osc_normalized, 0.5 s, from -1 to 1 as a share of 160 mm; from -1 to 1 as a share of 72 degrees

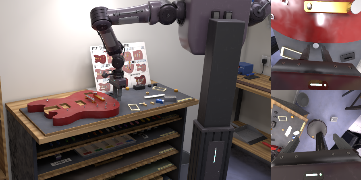R 305 -191 439, 0 1 -100, -51 -86 0, 110. L 284 404 55, 0 0 -100, 93 36 -1, 35. Base. Camera -1466 696 714, 92 -21 -32, -20 -98 5

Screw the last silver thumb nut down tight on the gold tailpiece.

[0.000, 0.000, 0.000, 0.000, 0.000, 0.000, -1.00, 0.000, -0.005, -0.086, 0.000, 0.000, 0.000, 0.36, 0.000, 0.000, 0.000]
